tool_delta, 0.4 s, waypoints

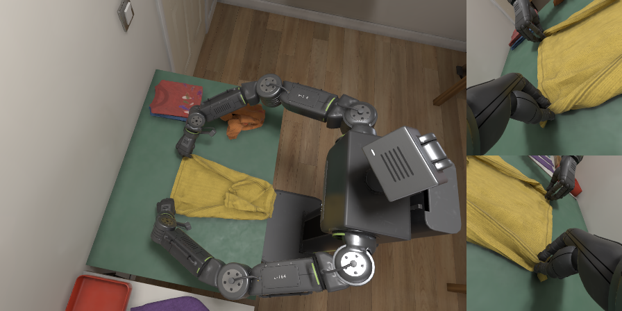R -112 1138 434, 0 100 0, -52 0 -85, 0, tips 14 34 105, 21 43 106, 2 39 106, -11 38 102, -24 40 92. L -165 1139 199, 0 100 0, 15 0 -99, 0, tips 13 -30 106, 17 -43 106, 4 -42 106, -10 -38 102, -23 -40 92. Base. Camera 1155, 6 93 36, 100 -7 0

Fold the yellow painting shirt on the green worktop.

R500501496499500500500t502526488i495486494m503493496r500500500l500501500 L501500496501500500501t503471487i499515494m500508496r500499500l500499500 B500500500
